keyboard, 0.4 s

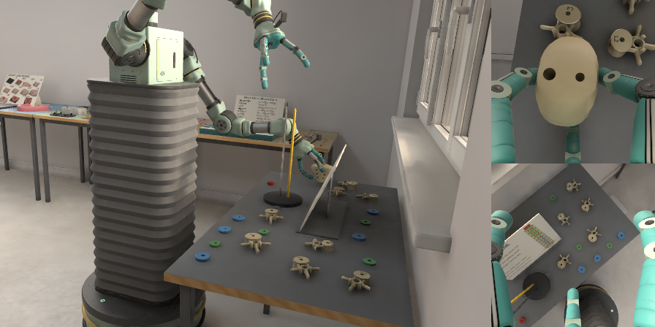R 97 30 1212, 30 82 -48, -95 29 -11, 142, tips 0 -82 147, 71 41 147, -71 41 147. L 342 456 1710, 66 73 -17, 13 -34 -93, 68, tips 0 37 146, 35 -26 148, -39 -23 147. Base. Camera 523, 1 25 97, 100 -5 0

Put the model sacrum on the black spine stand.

R> a1 r1 w1 L> a77 r25 s5 e24 l1 x15
